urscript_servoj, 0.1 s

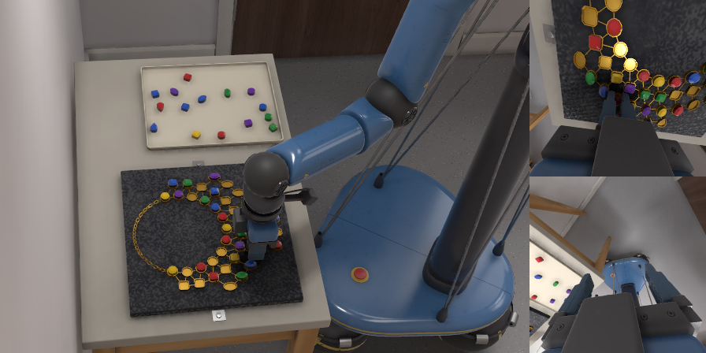R joints -27 28 86 0 -114 27, 532 12 141, 0 0 -100, 0 -100 0, 94. L joints 68 7 96 0 -103 -34, 228 589 31, 0 0 -100, 57 -82 0, 12. Torso joints 760. Base. Camera -69 1437 1387, 21 -58 -79, -90 -43 9
servoj([-0.4656, 0.4805, 1.5095, -0.0001, -1.9903, 0.4655]) # right
rq_move(0) # right
servoj([1.1917, 0.1280, 1.6736, -0.0014, -1.8011, -0.5894]) # left
rq_move(222) # left
set_torso([0.760])
set_base([0.000, 0.000, 0.0000])

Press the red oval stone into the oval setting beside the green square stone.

servoj([-0.4665, 0.4814, 1.5065, -0.0006, -1.9887, 0.4663]) # right
servoj([1.1913, 0.1305, 1.6680, -0.0001, -1.7990, -0.5894]) # left
rq_move(181) # left
set_base([0.000, 0.000, -0.0004])
